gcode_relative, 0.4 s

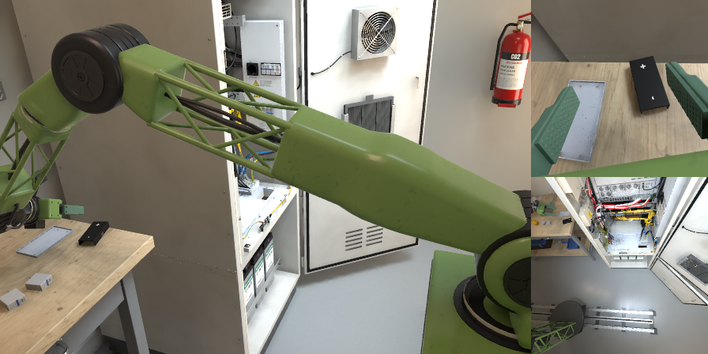R 1101 -144 1014, 20 -82 -53, -96 -27 5, 92. Base. Camera 188 634 1603, 35 -83 -44, -93 -37 -5

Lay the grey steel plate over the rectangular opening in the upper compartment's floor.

G91 G1 X45.9 Y-1.3 Z-12.5 A6.8 B-0.5 C-13.2 S92.0
